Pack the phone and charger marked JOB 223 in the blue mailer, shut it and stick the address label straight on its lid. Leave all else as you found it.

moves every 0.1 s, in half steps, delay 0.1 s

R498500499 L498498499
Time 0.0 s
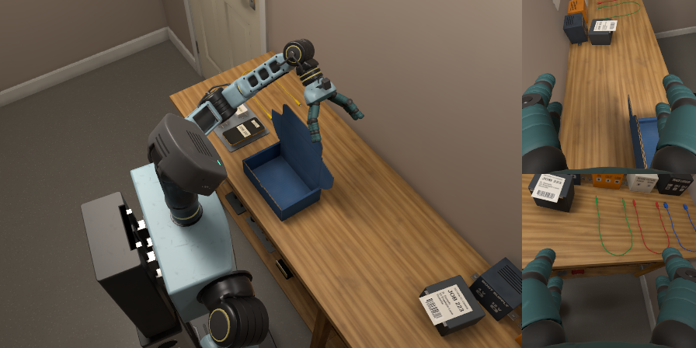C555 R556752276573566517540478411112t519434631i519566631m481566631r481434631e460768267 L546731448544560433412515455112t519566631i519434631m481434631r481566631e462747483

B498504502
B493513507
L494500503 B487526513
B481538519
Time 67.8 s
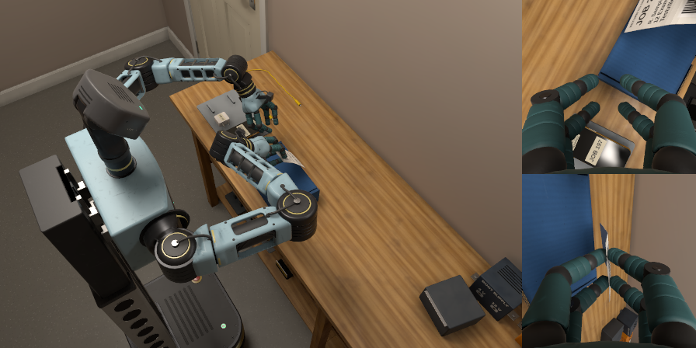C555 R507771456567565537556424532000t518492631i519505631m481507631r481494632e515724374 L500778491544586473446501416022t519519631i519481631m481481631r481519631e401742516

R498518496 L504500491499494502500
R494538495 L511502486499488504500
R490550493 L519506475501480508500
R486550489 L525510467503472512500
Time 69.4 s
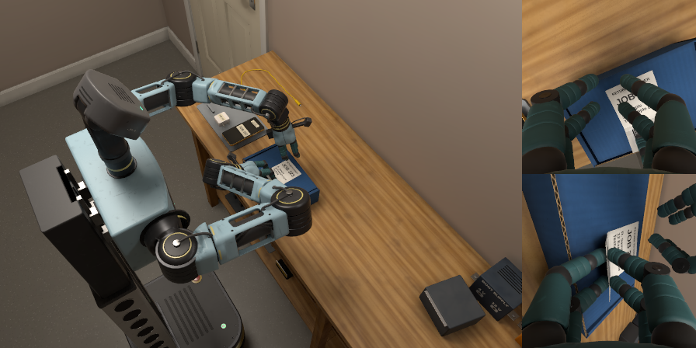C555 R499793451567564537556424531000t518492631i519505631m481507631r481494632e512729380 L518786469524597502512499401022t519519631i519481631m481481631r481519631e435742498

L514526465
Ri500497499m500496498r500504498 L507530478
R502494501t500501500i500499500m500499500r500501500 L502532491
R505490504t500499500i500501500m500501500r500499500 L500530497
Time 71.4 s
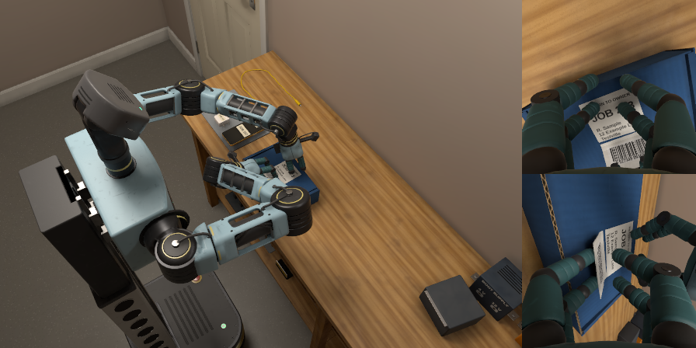C555 R499791451567564537556423531014t518481630i519511629m481512629r481481631e512728380 L522793462521598503515500401022t519519631i519481631m481481631r481518631e441744492

R491496496t500501500m500499500 Lm500499502
R491496496r500504498
Rt500500501i500501501m500501501r500502499
R492498497
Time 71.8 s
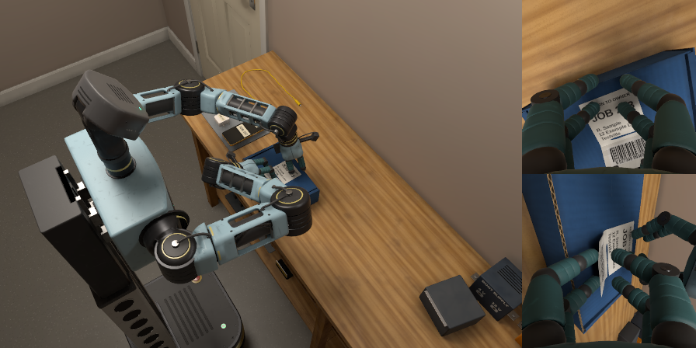C555 R499791451567564537556423531012t518482630i519510629m481511629r481482631e512728380 L522793462521598503515500401022t519519631i519481631m481481631r481518631e441744492

R492498497 Lm500499502r500504501
Ri500503501m500503501r500501499
Ri500508501m500507501r500499500
Ri500507501
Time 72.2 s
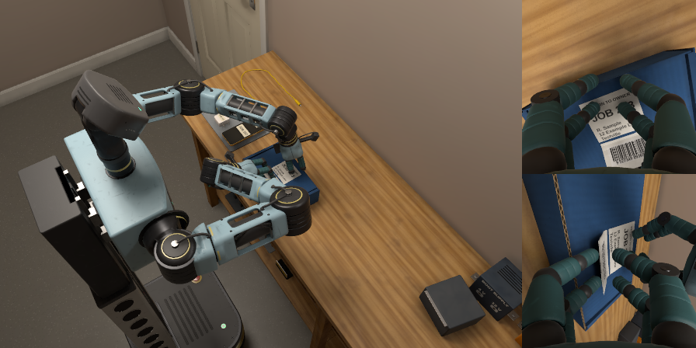C555 R497791450567564537556423531014t518481631i519512630m481513630r481483631e512728380 L522793462522598504515500401022t519519631i519481631m481482631r481519631e441744491

Lm500498502
hold
hold
R502500501 Lm500497502
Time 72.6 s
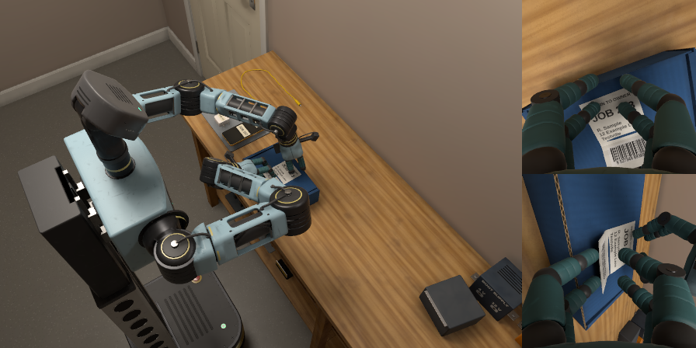C555 R497791450567564537556424531020t518481631i519518631m481518631r481482631e512728380 L522793462522598504515500401022t519519631i519481631m481482631r481519631e441744491

hold
hold
hold
R484500491e496492509 L498510499
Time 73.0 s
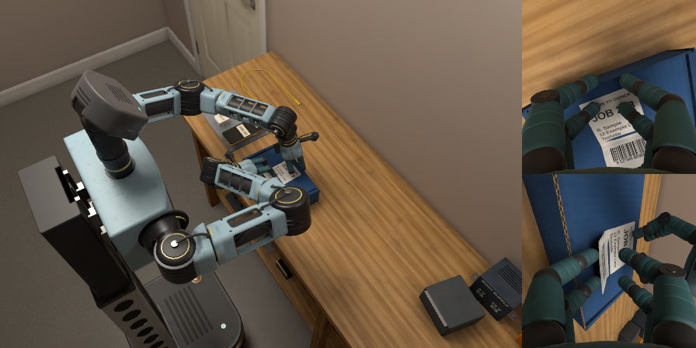C555 R498791450567564537556424532021t518481631i519518631m481519631r481482631e512728380 L522793462522598504515500401022t519519631i519481631m481482631r481519631e441744491

R471496478500500503500t500494500i500507500m500506500r500493500e497476510 L497498498m500496502
R476478462498498509500t500482500i500518500m500518500r500482500 L494492498
R497458448497496518500t500476500i500524500m500524500r500476500 L491490496m500496502
R525440434498494526500 L475490486499500494500r500499500
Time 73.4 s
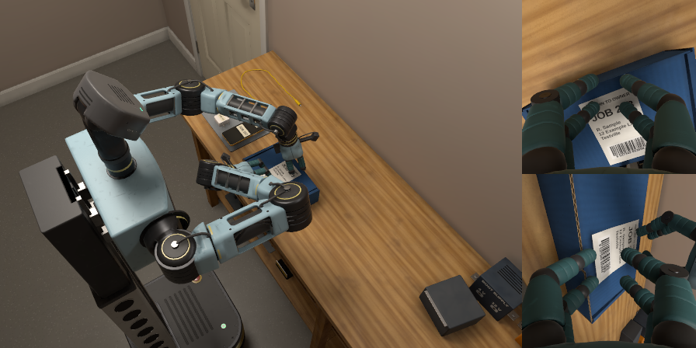C555 R494789446565567537558426532039t518472631i519527632m481527632r481473632e513723377 L522793462522598503515500401022t519519631i519481631m481480632r481522632e440744492

R550434425497496533500 L459494474502500491500m500501499r500498499
R568438421501500536500 L461504478r500497499
R579446422504504538500 L477514487m500503498r500498499
R588452424507506538500 L491522496
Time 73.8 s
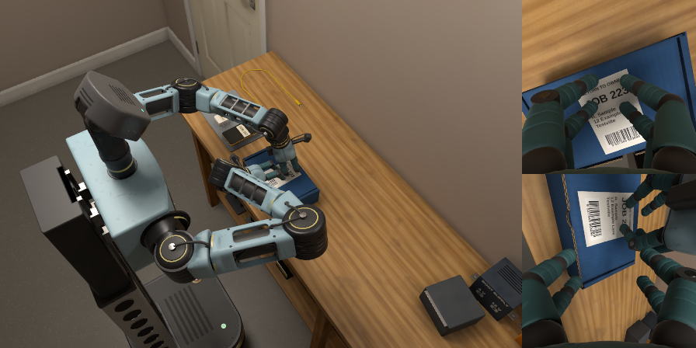C555 R503778433549579538572439534069t518457631i519542631m481543631r481458631e518716347 L516792459526597504515500401022t519519631i519481631m481480632r481520631e436746496

R592454425507508538500 L498522499
R591456423507508538500 L498520499
R590458425507508538500e452502385 L497518500
R585460431506508535500e457506415 L497512500
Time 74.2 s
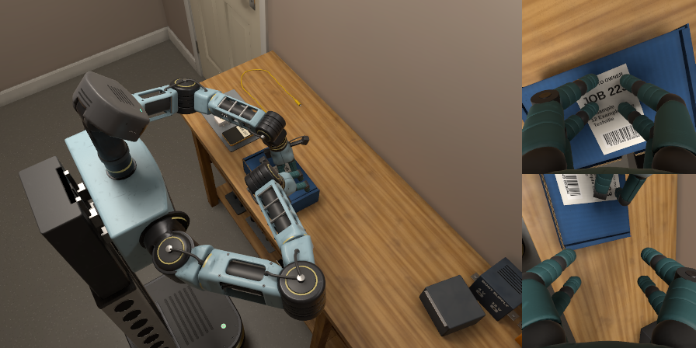C555 R517771420533586539584455529070t518457631i519543631m481543631r481457631e513716324 L516793459526597504515500401022t519519631i519481631m481480630r481519631e436746496

R576466440504506531500e466504442 L494502501m500502501
R555474457503504522500 L493494500
R535482471502504514500 L488488496500498497500m500502501
R514490485 L472488487501498488500
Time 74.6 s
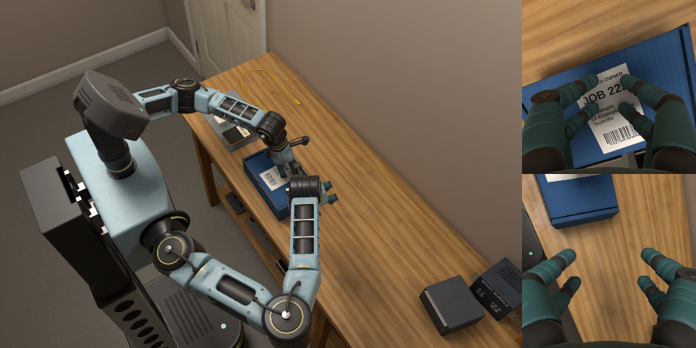C555 R531765409516589542593472525070t518457631i519543631m481543631r481457631e506717311 L516793458525597504515500401022t519519631i519481631m481480631r481519631e436746496

R502494494 L456492479502500481500
R496498499500500500500 L459504481m500499500
L476512489500500493500m500499500
L492520497500500497500
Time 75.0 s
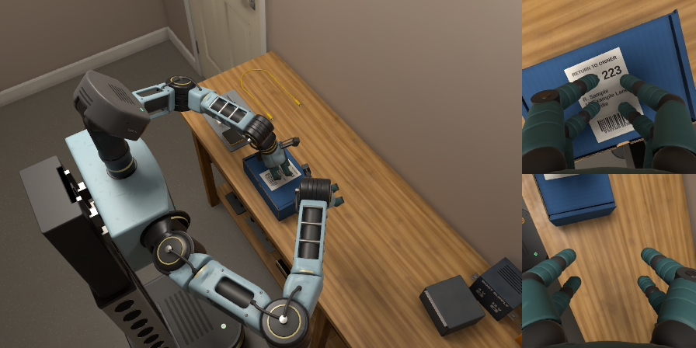C555 R533763407514590542594474523070t518457631i519543631m481543631r481457631e505717310 L509792455533594505516500401022t519519631i519481631m481481631r481519631e431748500

R500500500 L497522498
L497520500
L497518500
L497512500
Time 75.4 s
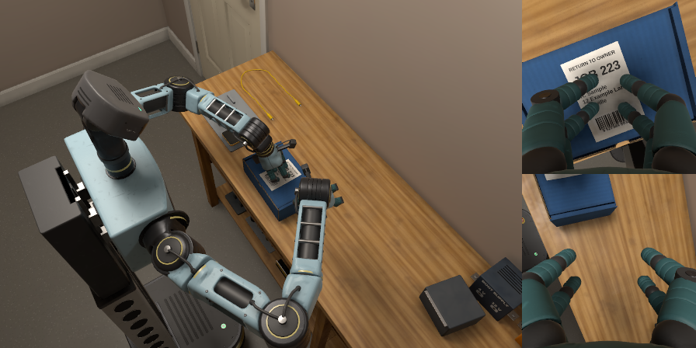C555 R533763407514590542594474523070t518457631i519543631m481543631r481457631e505717310 L509793455534594506516500401022t519519631i519481631m481480630r481519631e431748500

L496504499m500501501
L494494498
L488488496
L472488487499500494500
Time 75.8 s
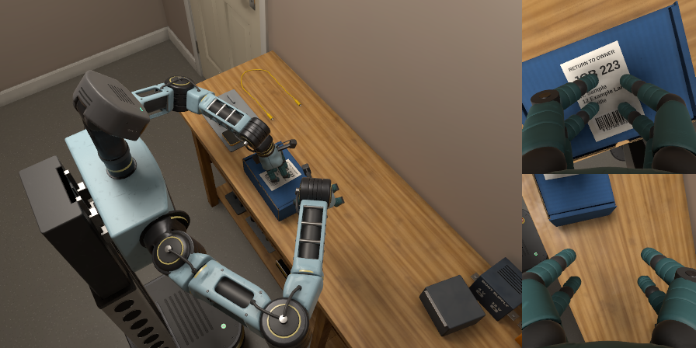C555 R533764407514590542594475524070t518457631i519543631m481543631r481457631e505717310 L509793455534594505515500401022t519519631i519481631m481481631r481519631e431748500

L459492481500500493500
L463504482
L477514490
L492520497
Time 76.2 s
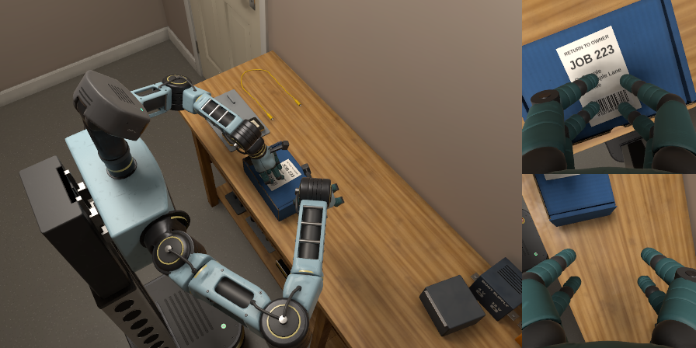C555 R533764407514590542594474523070t518457631i519543631m481543631r481457631e505717310 L504792452537593505515500401022t519519631i519481631m481481631r481519631e428748502

L496522499500500500500
hold
hold
L497512500m500499501
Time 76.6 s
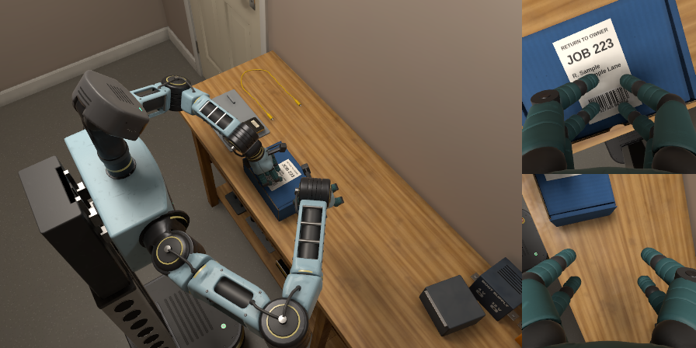C555 R533764407514590542594474523070t518457631i519543631m481543631r481457631e505717310 L503793452537593506515500401022t519519631i519481631m481481630r481519631e428749502

L497502500
L496486499
L494468501t500506500i500494500m500492501r500507501
L492446511t500518500i500482500m500480500r500519500e496486509
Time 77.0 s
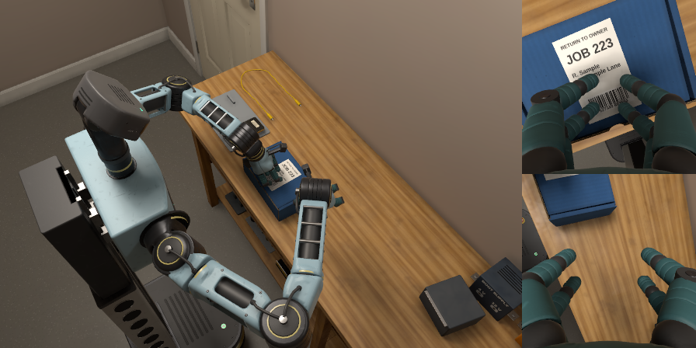C555 R533764407514590542594475524070t518457631i519543631m481543631r481457631e505717310 L503792452536593506515500401022t519519631i519481631m481480631r481519631e428748502

L483432525500502497500t500518500i500482500m500482500
L470430553500510497500
L458430579500518497500
L449438600500526497500
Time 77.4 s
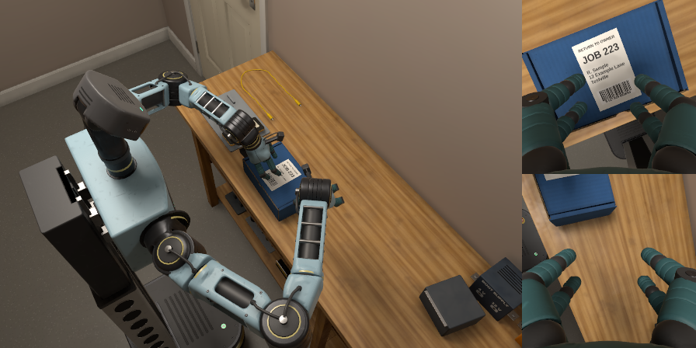C555 R533764407514590542594474523070t518457631i519543631m481543631r481457631e505717310 L500780458538592504512500401057t519537631i519464631m481463631r481536631e422743508

L443448608500532497500
L443454612500534497500
L443456612500534497500
L443458608500534497500
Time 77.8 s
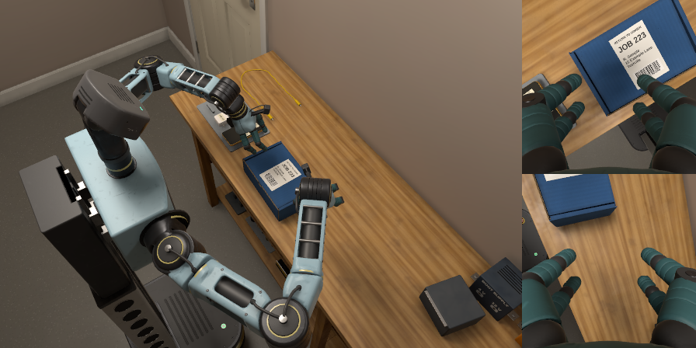C555 R533764407514590542594474524070t518457631i519543631m481543631r481457631e505717310 L490771477540591496492499400059t519538631i519463631m481462631r481538631e401737517

L449462600501530496500
L460470575501524498500
L474480551501516498500
L486488525
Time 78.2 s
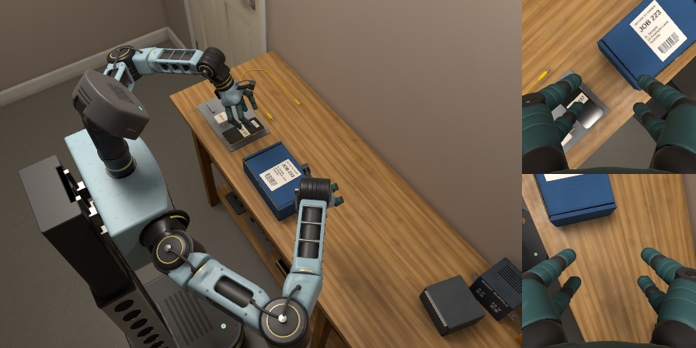C555 R533764407514590542594474524070t518457631i519543631m481543631r481457631e505717310 L482764493541591489475500403059t519538631i519463631m481462631r481538631e387733519

hold
hold
hold
L498500499
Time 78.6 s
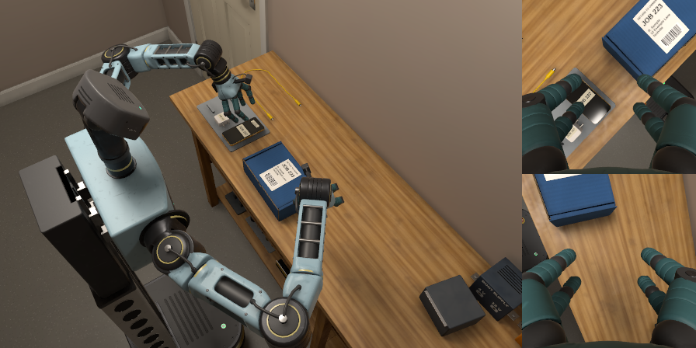C555 R533764407514590542594474524070t518457631i519543631m481543631r481457631e505717310 L481763495541591488473500404059t519538631i519463631m481462631r481538631e386733519

hold
hold
R497500498
hold
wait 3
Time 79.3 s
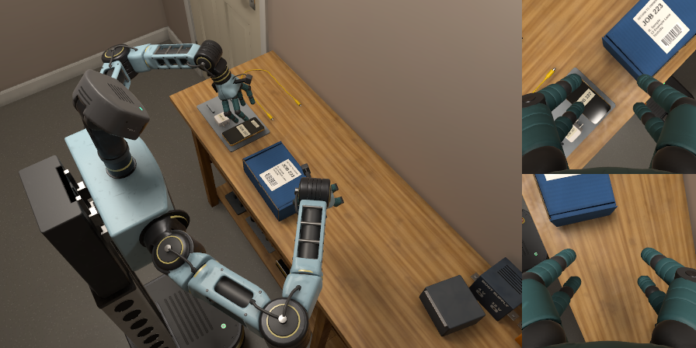C555 R533764407514590542594474523070t518457631i519543631m481543631r481457631e505717310 L481763495541591488473500404059t519538631i519463631m481462631r481538631e386733519

hold
hold
hold
hold
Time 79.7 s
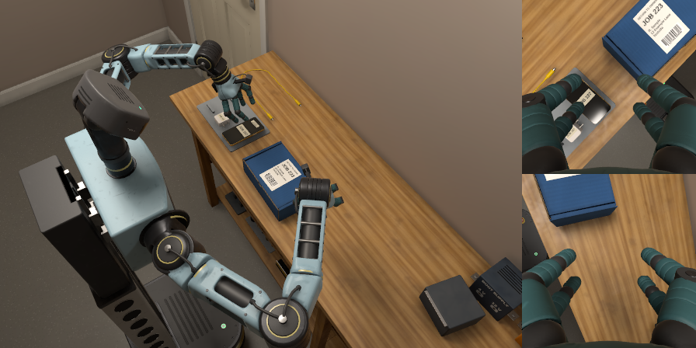C555 R533764407514590542594474524070t518457631i519543631m481543631r481457631e505717310 L481763495541591488473500404059t519538631i519463631m481462631r481538631e386733519

hold
hold
hold
hold
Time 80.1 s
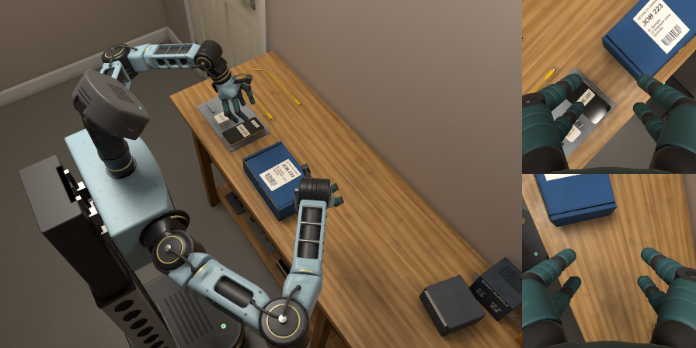C555 R533764407514590542594474524070t518457631i519543631m481543631r481457631e505717310 L481763495541591488473500404059t519538631i519463631m481462631r481538631e386733519

done
